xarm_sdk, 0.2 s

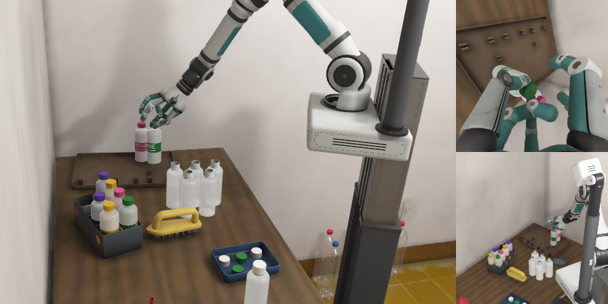R 693 -76 188, 60 25 -76, 58 -79 20, 50, tips 0 -19 147, 55 -17 147, 34 46 146, -15 17 148, 20 6 93. Base. Camera 226 1565 854, 11 -90 -41, -99 -15 6
arm.set_servo_cartesian([692.7, -75.7, 187.9, 165.3, -38.1, 45.7])
arm.set_gripper_position(269)
arm.move_thumb(0.0, -19.4, 146.8)
arm.move_index(54.8, -17.5, 147.1)
arm.move_middle(33.6, 46.2, 146.4)
arm.move_ring(-14.7, 17.0, 147.9)
arm.move_little(20.1, 6.4, 92.6)
base.move(0.0, 0.0, 0.0)

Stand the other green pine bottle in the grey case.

arm.set_servo_cartesian([691.8, -75.1, 192.8, 165.3, -38.2, 45.7])
arm.set_gripper_position(186)
arm.move_thumb(0.0, -10.1, 142.2)
arm.move_index(54.8, -17.6, 147.2)
arm.move_middle(33.3, 45.7, 146.3)
arm.move_ring(-8.1, 4.3, 141.2)
arm.move_little(20.4, 5.8, 92.2)
